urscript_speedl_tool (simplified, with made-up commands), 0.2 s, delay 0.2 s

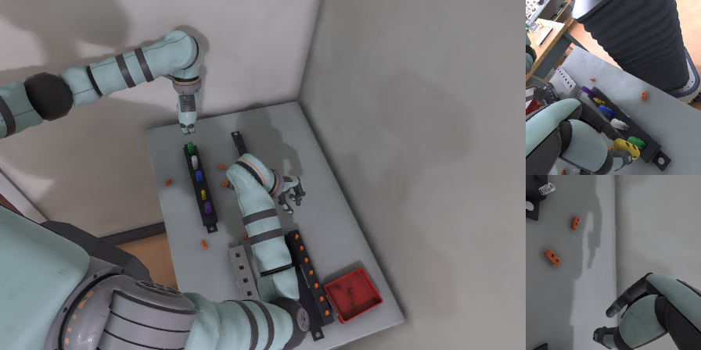R 146 798 410, 37 86 -36, 66 3 75, 9, tips 13 24 105, 13 54 105, 6 37 62. L -128 746 597, -5 97 24, -19 -24 95, 4, tips 13 -27 105, 14 -50 106, 6 -37 53. Base. Camera 865, 7 85 53, 100 -9 0

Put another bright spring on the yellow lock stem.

right: speedl(in_tool([0.194, 0.082, -0.103, -0.24, 0.12, -0.43]), a=5)
right: rq_move(227)
right: set_thumb([0.000, 0.000, 0.000])
right: set_index([0.000, 0.000, 0.000])
right: set_middle([0.000, 0.000, 0.000])
left: speedl(in_tool([0.000, 0.000, 0.000, 0.00, 0.00, 0.00]), a=5)
left: rq_move(255)
left: set_thumb([0.000, 0.000, 0.000])
left: set_index([0.000, 0.000, 0.000])
left: set_middle([0.000, 0.000, 0.000])
set_base([0.000, 0.000, 0.00])
